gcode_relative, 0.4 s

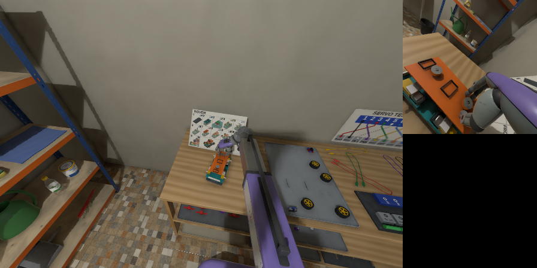R 736 155 912, 2 -2 -100, 6 100 -1, 32, tips 15 24 122, 24 71 123, 6 71 123, -9 31 78, -18 32 70. Base. Camera 40 185 1680, 75 13 -65, 17 -99 0

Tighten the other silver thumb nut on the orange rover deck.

G91 G1 X0.7 Y1.0 Z0.2 A0.0 B0.2 C43.6 S28.4
M100 (thumb) 0.0 1.9 0.0
M100 (index) 0.0 -4.9 0.0
M100 (middle) 0.0 -2.4 0.1
